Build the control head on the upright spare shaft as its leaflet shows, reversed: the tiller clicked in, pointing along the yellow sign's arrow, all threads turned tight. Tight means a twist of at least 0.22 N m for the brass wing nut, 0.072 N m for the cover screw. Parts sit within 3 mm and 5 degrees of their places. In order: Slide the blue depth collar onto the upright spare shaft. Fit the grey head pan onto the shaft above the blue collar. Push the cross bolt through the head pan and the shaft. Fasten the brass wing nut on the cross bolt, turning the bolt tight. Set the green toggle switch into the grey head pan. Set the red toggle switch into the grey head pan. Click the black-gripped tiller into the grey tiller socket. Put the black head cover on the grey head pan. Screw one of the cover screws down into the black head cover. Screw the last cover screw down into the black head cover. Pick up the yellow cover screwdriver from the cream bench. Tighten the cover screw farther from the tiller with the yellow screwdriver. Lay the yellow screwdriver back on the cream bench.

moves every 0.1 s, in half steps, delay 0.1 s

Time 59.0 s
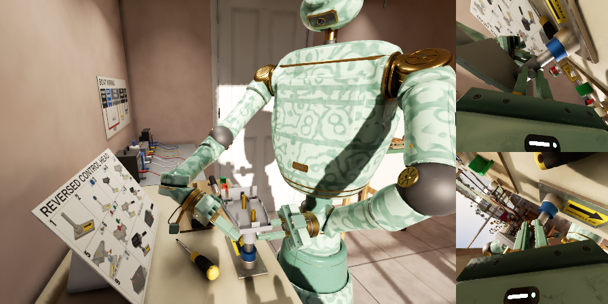C517 R508596374578555470481566572012e496548454 L519592377402498478517555418018e588544338

hold
hold
L502500498502498500516
hold
L500498500
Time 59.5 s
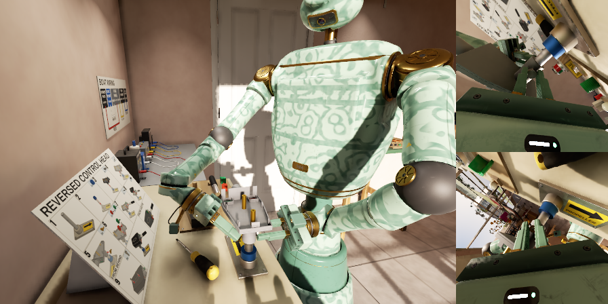C517 R508596374578555470480566572012e496548454 L519592377402499478518550416032e588544338

hold
L500498502526500506500
L500498502571500516500
L500500502603500522500e530514496
L502500502613502525500
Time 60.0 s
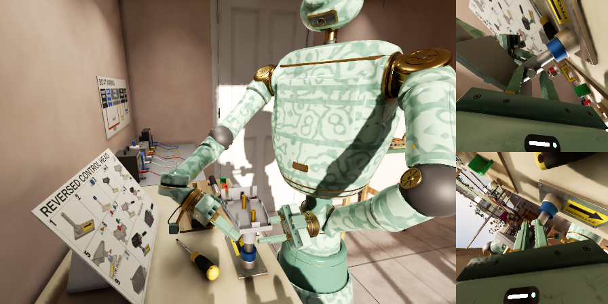C517 R508596374578556470480566572012e496548454 L519592377403499477515570431034e591545338

L502498502615502527500
L502498500615500525500
L500500500613500525500e532516502
L500500502613500525500
L500500500613500525500
